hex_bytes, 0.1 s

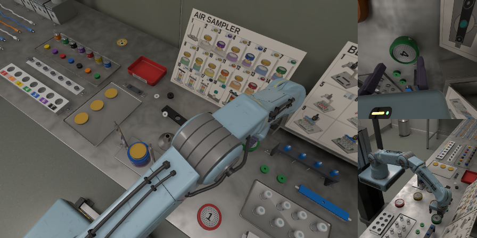R 301 601 327, 0 100 0, 54 0 84, 72. Base. Camera 664, 3 86 52, 100 -4 0

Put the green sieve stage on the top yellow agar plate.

80580B85A800800800000800800800
